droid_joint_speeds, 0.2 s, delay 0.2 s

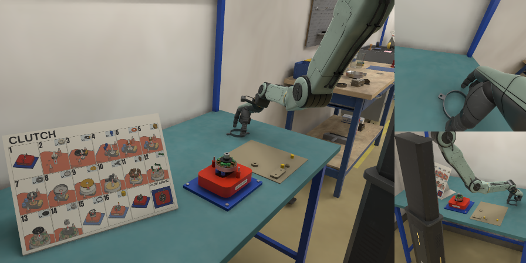R joints 18 23 57 17 -44 -5, 720 -126 29, 7 24 -97, 96 -29 0, 64, tips 19 0 149, 19 113 150, 8 52 89, -13 48 80. Torso joints 841. Base. Camera -382 694 587, 81 -44 -39, -46 -89 3

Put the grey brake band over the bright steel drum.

[0.00, 0.01, -0.03, 0.01, 0.03, -0.01, 0.45, 0.000, 0.000, 0.000, 0.000, 0.000, 0.000, 0.000, 0.000, 0.000, 0.000, 0.000, 0.000, 0.000, 0.000, 0.000, 0.00]
